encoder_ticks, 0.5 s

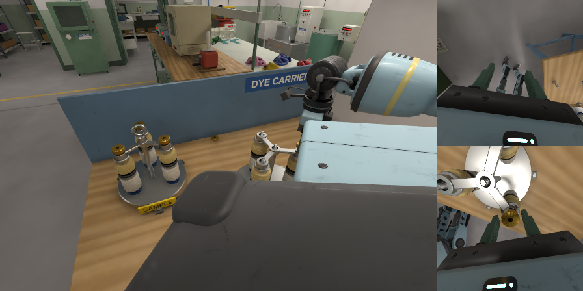R joints 102 144 -80 124 -81 89 -14, 83 -600 223, 0 0 -100, -10 -100 0, 46. L joints 126 56 -81 120 -73 104 -96, 398 253 316, 0 1 -100, 31 -95 -1, 64. Torso joints 449. Base. Head -66 38. Camera 124 -79 576, 32 -72 -61, -91 -41 0
3208,3688,1134,3463,1124,3059,1893,46,3478,2685,1128,3409,1222,3234,959,64,449,0,0,2048,1299,2479

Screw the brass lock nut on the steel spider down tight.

3256,3682,1133,3462,1108,3103,1173,46,3480,2685,1130,3409,1223,3235,959,64,448,0,0,2048,1299,2478
